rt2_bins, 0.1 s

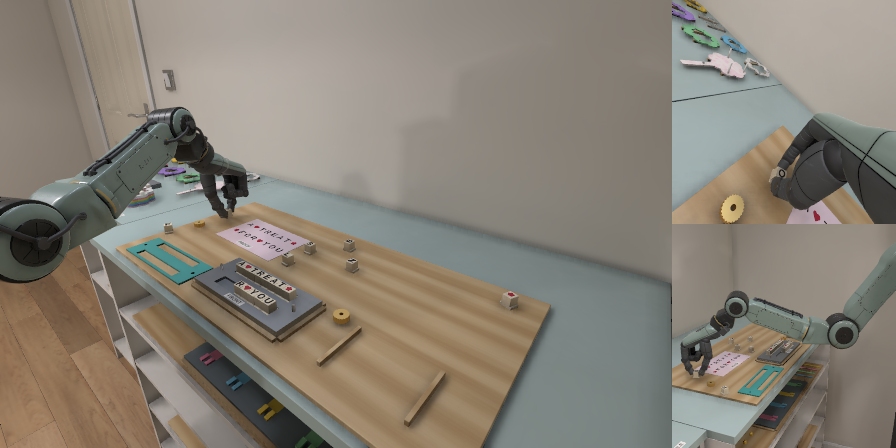R 196 693 902, 2 6 -100, 33 94 6, 3, tips 19 40 148, 21 71 150, 8 53 85, -13 49 76. Base. Camera 558 -117 1220, -9 91 -40, 100 10 -1

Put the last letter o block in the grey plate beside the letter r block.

0 129 125 136 128 128 126 255 128 128 128 128 128 128 128 128 128 128 128 128 128 128 128
